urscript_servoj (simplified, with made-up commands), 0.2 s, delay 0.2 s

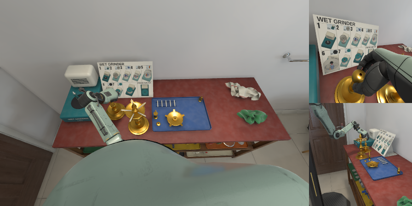R joints -14 20 88 -34 -86 83, 704 46 177, 28 12 -95, 38 -93 0, 43, tips 19 24 149, 30 87 150, 8 87 150, -14 51 67. Torso joints 752. Base. Head -23 57. Camera 95 -28 939, 50 -22 -84, -40 -92 0
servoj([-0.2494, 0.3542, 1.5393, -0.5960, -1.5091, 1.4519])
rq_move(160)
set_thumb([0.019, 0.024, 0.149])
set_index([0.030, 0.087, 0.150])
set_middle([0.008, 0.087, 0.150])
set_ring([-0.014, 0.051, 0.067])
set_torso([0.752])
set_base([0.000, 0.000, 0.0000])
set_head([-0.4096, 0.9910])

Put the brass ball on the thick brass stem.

servoj([-0.2492, 0.3417, 1.4835, -0.5994, -1.4528, 1.4899])
rq_move(192)
set_thumb([0.020, 0.042, 0.144])
set_index([0.029, 0.077, 0.148])
set_middle([0.008, 0.078, 0.147])
